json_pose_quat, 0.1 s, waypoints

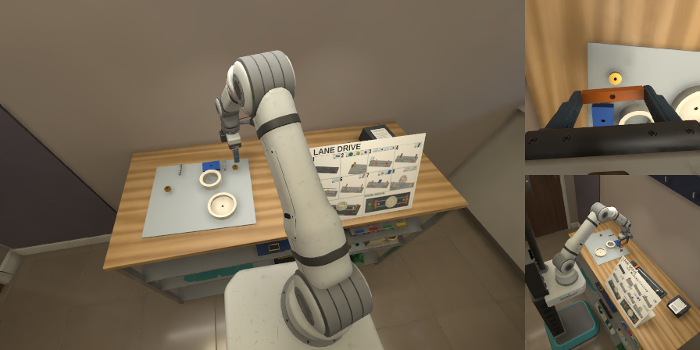R 651 159 110, 0 0 -100, -99 -15 0, 83. Base. Head -9 52. Camera -1 139 763, 61 -9 -78, -15 -99 0
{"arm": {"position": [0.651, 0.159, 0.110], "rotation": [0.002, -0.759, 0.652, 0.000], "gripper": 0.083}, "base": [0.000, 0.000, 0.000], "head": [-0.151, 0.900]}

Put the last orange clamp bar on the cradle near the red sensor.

{"arm": {"position": [0.650, 0.097, 0.111], "rotation": [0.001, -0.759, 0.651, -0.004], "gripper": 0.072}, "base": [0.001, 0.000, -0.001], "head": [-0.154, 0.899]}
